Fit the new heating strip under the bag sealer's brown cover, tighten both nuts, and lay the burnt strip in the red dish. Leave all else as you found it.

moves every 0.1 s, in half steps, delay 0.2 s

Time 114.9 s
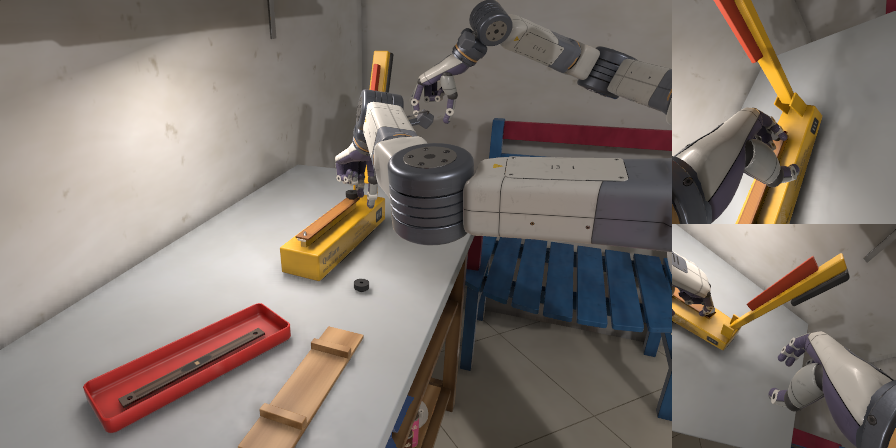C525 R550568532500600500412500548044t515517625i524576625m506576625r490540566l478539560e648548539 L506599490500600500533500406025t515483625i516428625m506456574r490460566l479461559e521558385

L473500555i499496501
L505502563i499496501
L524500537i500498500e512488534
L536500513i501499500e502490504
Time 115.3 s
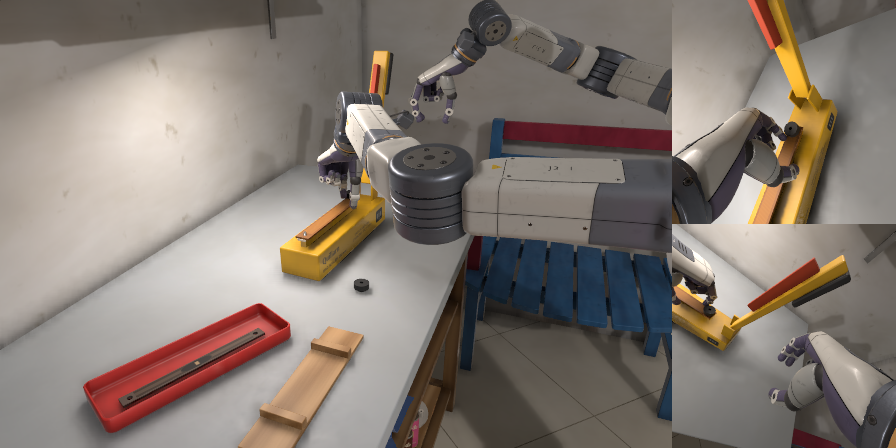C525 R550568532500600500412500548044t515517625i524576625m506576625r490540566l478539560e648548539 L500599495500600500533499406027t515483625i514425626m506456574r490460566l479461559e524558392

L543498504e498498496
L542500491e493504483
L536500478i503510500e488504472
L515500463i502512499e484498463
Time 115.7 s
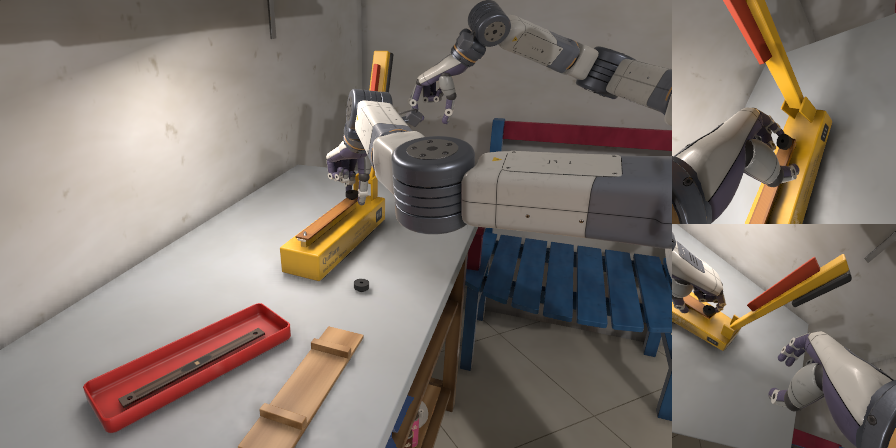C525 R550568532500600500412500548044t515517625i524576625m506576625r490540566l478539560e648548539 L507599497500600500533500406032t515483625i514415626m506456574r490460566l479461559e524557392

L490500456i501512499
L463502453i500509499
L445502462
L455502511i499498500
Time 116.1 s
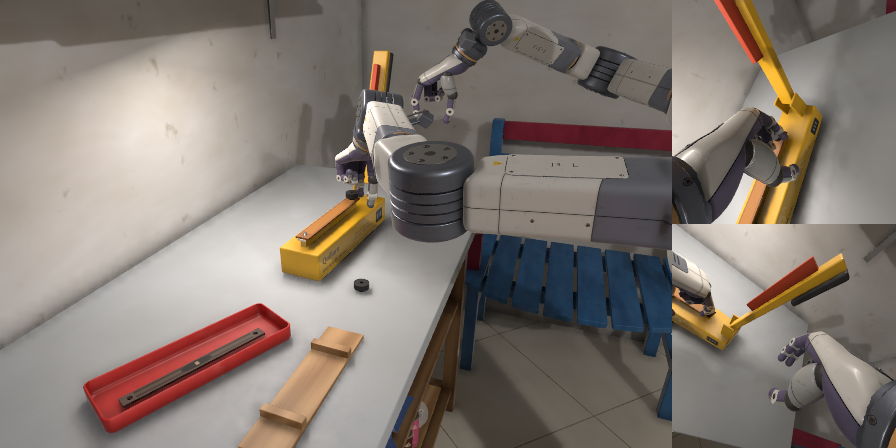C525 R550568532500600500412500548044t515517625i524576625m506576625r490540566l478539560e648548539 L506599490500600500533500406026t515483625i517428625m506456574r490460566l479461559e521557385

L474500557i499495501
L505500563
L525500537i499497500
L539498514
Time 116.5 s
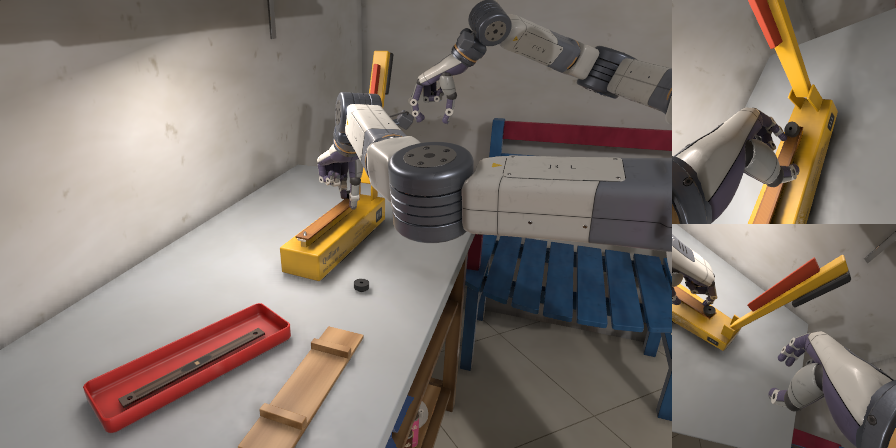C525 R550568532500600500412500548044t515517625i524576625m506576625r490540566l478539560e648548539 L500600495500600499533499406026t515483625i515426625m506456574r490460566l479461559e524558392

L545500503
L542500491i502505500
L536500478i503510500
L518500464i503514500e484496463
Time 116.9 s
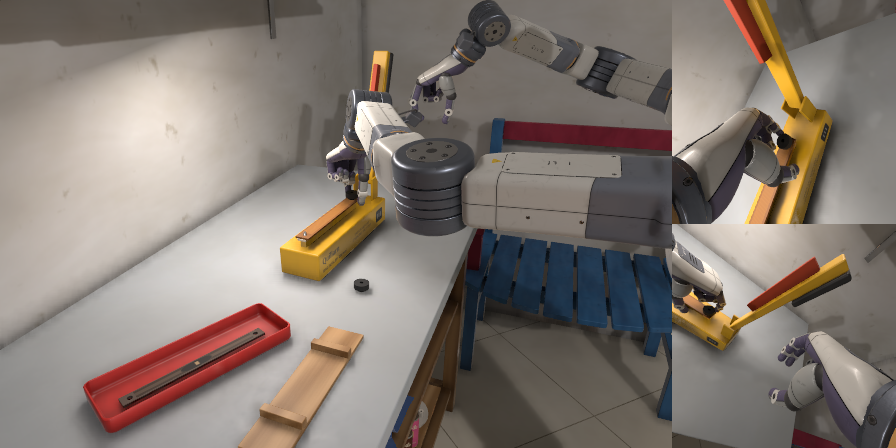C525 R550568532500600500412500548044t515517625i524576625m506576625r490540566l478539560e648548539 L506600497500600500533500406032t515483625i513414625m506456574r490460566l479461559e524558392

L497500456i503518500
L464500450i500516499
L441502458i499514499
L444502506i499502500
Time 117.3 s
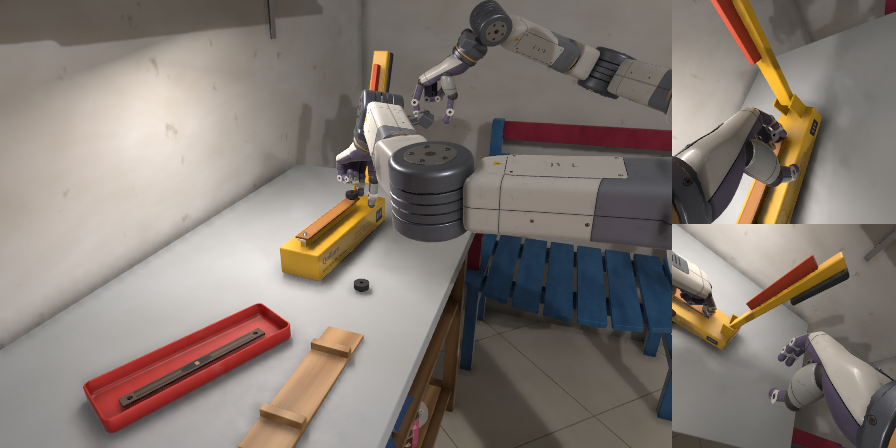C525 R551568532500600500412500548044t515517625i524576625m506576625r490540566l478539560e648548539 L507599490500600500532500405026t515483625i517427625m506456574r490460566l479461559e521558385

L461500558i499495501
L499492581i498493501
L524484568
L525472539
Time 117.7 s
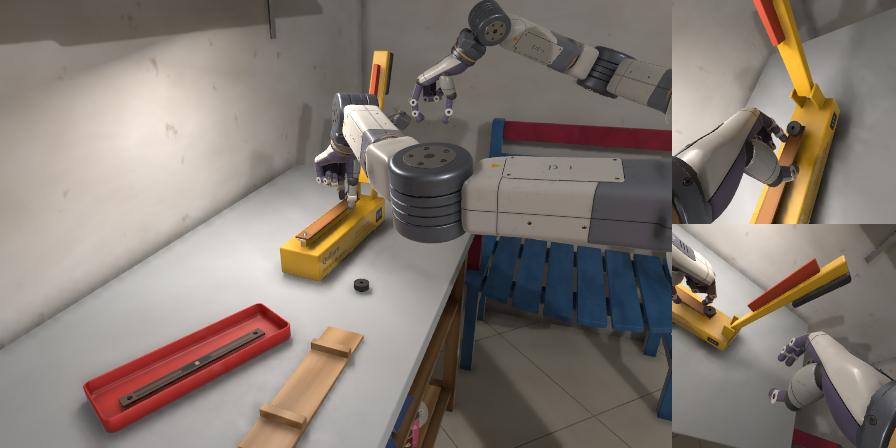C525 R550568532500600500412500548044t515517625i524576625m506576625r490540566l478539560e648548539 L499599497501600500533499406026t515483625i515426626m506456574r490460566l479461559e524558394

L511468515
L501478502
hold
hold
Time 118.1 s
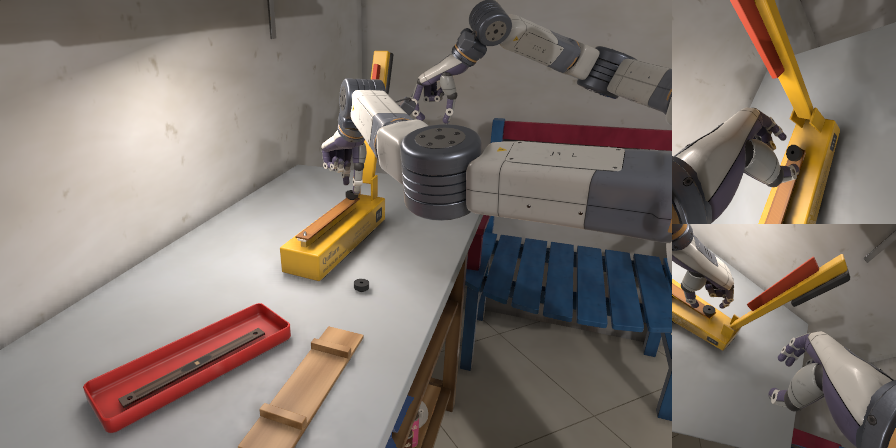C525 R550568532500600500412500548044t515517625i524576625m506576625r490540566l478539560e648548539 L502594502500600500533500406027t515483625i515424626m506456574r490460566l479461559e527555399

L500500500
hold
L502500488500496500500t500510500i500490500e492494486
L501500467500488500500t500511500i500488500e480492463
L500500439500478500500e469492431
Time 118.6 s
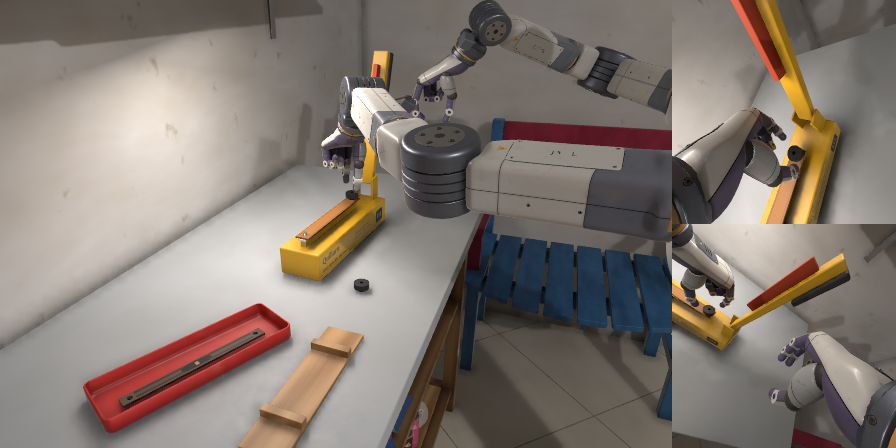C525 R550568532500600500412500548044t515517625i524576625m506576625r490540566l478539560e648548539 L502594502500600500533500406027t515483625i515424626m506456574r490460566l479461559e527555398

L500500409500468500500e461490408
L502500393500462500500
L504500386500460500500
L503500384499460498500
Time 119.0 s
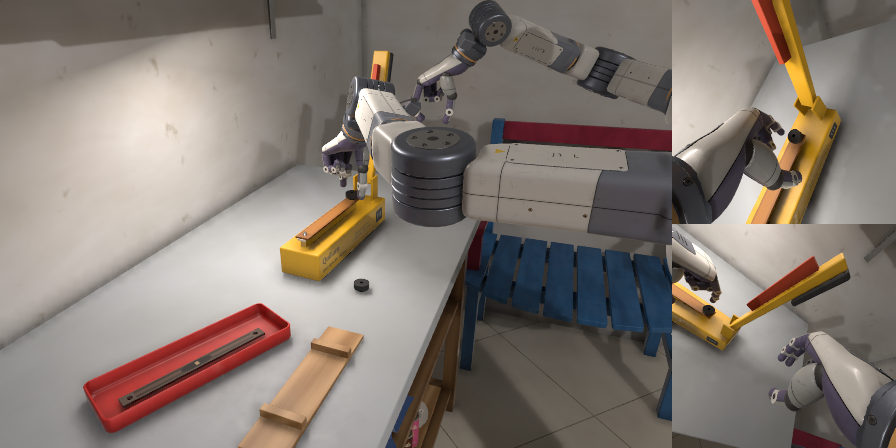C525 R550568532500600500412500548044t515517625i524576625m506576625r490540566l478539560e648548539 L502594488500600500548500412043t515493625i515413626m506456574r490460566l479461559e520553382

L502500382499460498500
L501500384499458498500e492494408
L501502384497458499500e497490410
L500512393497462499500
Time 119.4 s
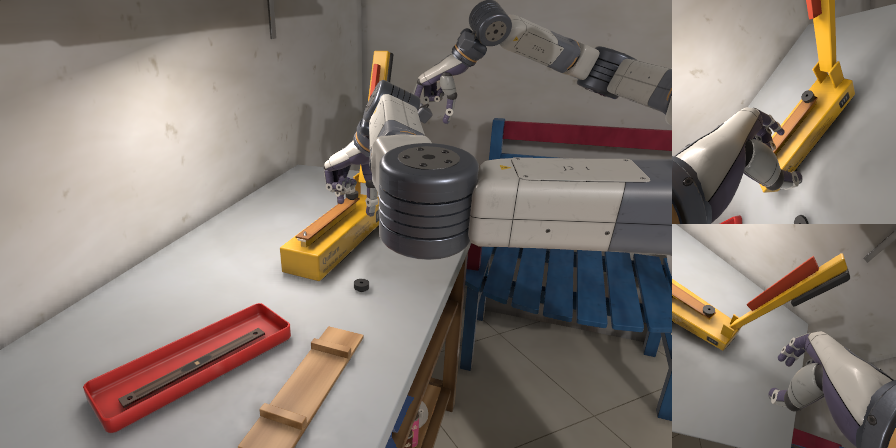C525 R550568532500600500412500548044t515517625i524576625m506576625r490540566l478539560e648548539 L503594465500600501570501429044t515494625i515413626m506456574r490460566l479461559e516552362

L502528408497466499500
L502550432497474499500
L500574459
L499580483500496500500
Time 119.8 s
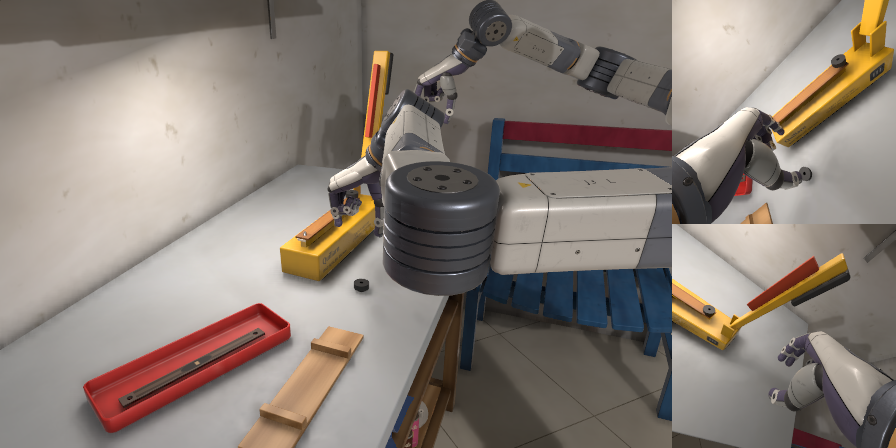C525 R550568532500600500412500548044t515517625i524576625m506576625r490540566l478539560e648549539 L503598446500600500586500449044t515494625i515413626m506456574r490460566l479461559e517554348

L500568496e502526495
L500544500
hold
hold
